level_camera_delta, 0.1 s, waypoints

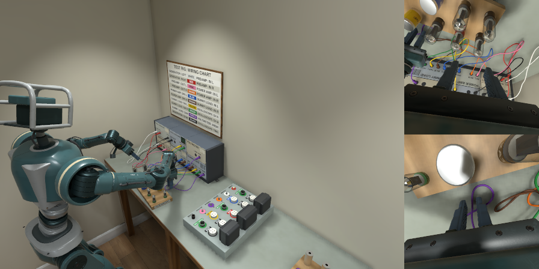R -217 946 1211, -4 100 -3, -53 0 85, 19. L -429 781 1294, 42 84 35, -65 1 76, 51. Base. Camera 1779, -1 44 90, 100 2 0

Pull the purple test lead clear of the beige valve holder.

R500519501500500500500 L500500500500500500500 B499500500
